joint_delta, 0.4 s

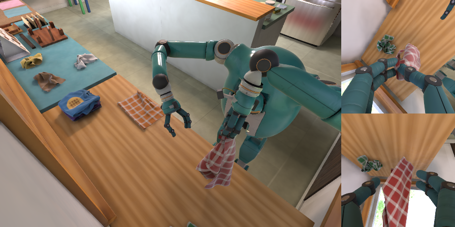R joints 62 73 -50 112 -69 55 43, 443 -132 1016, 13 69 -72, -99 4 -14, 70, tips 0 -44 145, 12 43 147, -12 43 146. L joints 115 53 -63 97 -85 101 -74, 471 90 1237, 40 -1 -92, -75 -58 -32, 0, tips 0 7 142, 12 -8 144, -12 -9 144. Torso joints 487. Base. Camera 868 252 1761, -46 -49 -74, -72 69 0

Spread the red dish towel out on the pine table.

R491509514505512483490501t500499500i500500500m500500500 L550489489462498506530500t500478487i500518491m500518491 B500500500
